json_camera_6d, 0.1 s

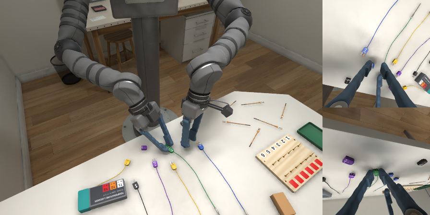R 18 137 675, 51 80 32, 58 -59 56, 15. L 96 110 650, -9 84 54, -63 37 -68, 26. Camera 1381, -1 -69 -72
{"right": {"position": [0.018, 0.137, 0.675], "rotation": [-0.637, 0.099, 0.764, 0.581, -0.590, 0.561], "gripper": 0.015}, "left": {"position": [0.096, 0.110, 0.650], "rotation": [0.774, 0.399, -0.492, -0.627, 0.374, -0.683], "gripper": 0.026}}

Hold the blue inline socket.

{"right": {"position": [0.018, 0.137, 0.676], "rotation": [-0.637, 0.099, 0.764, 0.581, -0.590, 0.561], "gripper": 0.026}, "left": {"position": [0.096, 0.110, 0.650], "rotation": [0.774, 0.399, -0.492, -0.627, 0.374, -0.683], "gripper": 0.026}}
